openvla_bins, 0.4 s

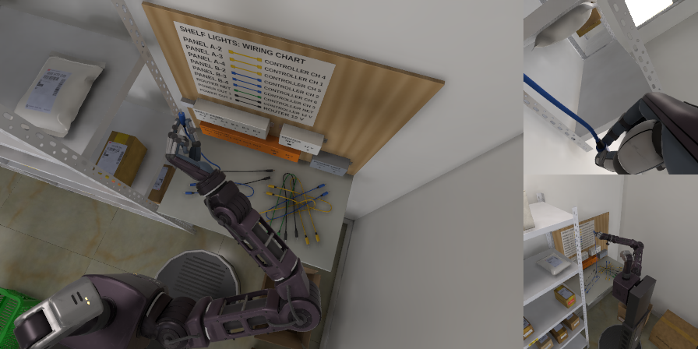R -159 -101 558, 0 -100 -4, -97 1 -23, 1, tips 11 30 105, 13 49 106, 6 37 55, -8 35 49, -18 34 44. Base. Camera 1977, 1 -33 -94

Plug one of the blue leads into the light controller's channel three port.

128 128 128 128 128 128 0 128 128 128 128 128 128 128 128 128 128 128 128 128 128 128 128 128 128
